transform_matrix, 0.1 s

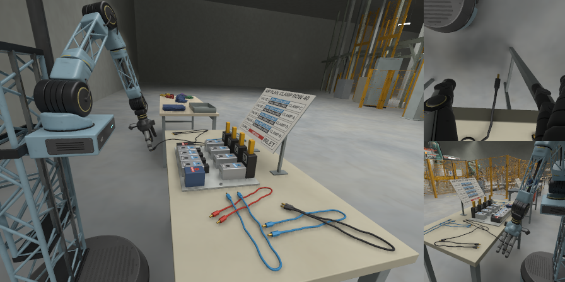R 341 451 844, 24 -1 -97, 3 100 0, 152, tips 0 -92 176, 30 125 157, 0 90 178, -30 122 159. Base. Camera 377 -852 1309, 27 91 -32, 96 -27 5
matrix: -0.971 0.030 0.237 0.341 0.029 1.000 -0.008 0.451 -0.238 0.000 -0.971 0.844; gripper: 0.152; thumb: 0.000 -0.092 0.176; index: 0.030 0.125 0.157; middle: 0.000 0.090 0.178; ring: -0.030 0.122 0.159
base: 0.000 0.000 0.000

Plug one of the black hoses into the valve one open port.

matrix: -0.979 0.017 0.203 0.344 0.021 1.000 0.019 0.451 -0.202 0.023 -0.979 0.843; gripper: 0.144; thumb: 0.000 -0.084 0.176; middle: 0.000 0.081 0.178; ring: -0.030 0.124 0.157
